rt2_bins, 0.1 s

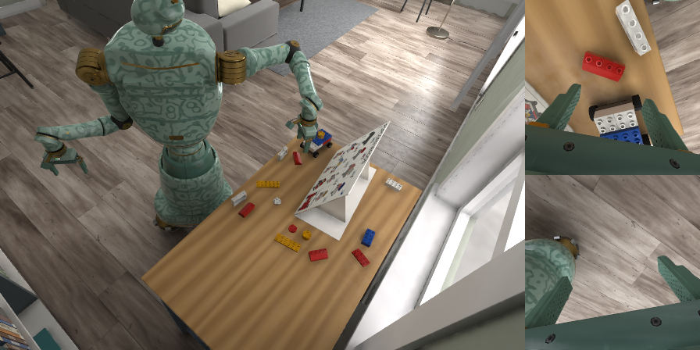R 194 -472 681, 1 0 -100, 5 -100 0, 110. L 191 538 822, 0 0 -100, -99 -14 0, 78. Base. Camera 1102 230 1741, -62 10 -78, 9 99 6

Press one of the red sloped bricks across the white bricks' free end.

0 128 128 128 128 128 128 0 131 122 124 128 128 123 74 128 128 128
